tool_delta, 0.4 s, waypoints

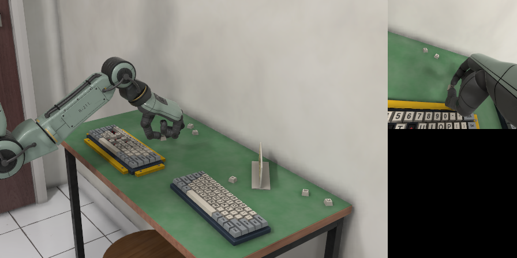R -80 610 1304, -4 99 16, 97 0 26, 2, tips 22 40 129, 25 69 131, 8 53 79, -13 50 70. Base. Camera 650, 0 41 91, 100 -1 0

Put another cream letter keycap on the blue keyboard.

R529469499509501449498t500504499i500497498m500500501r500500500 B500500500
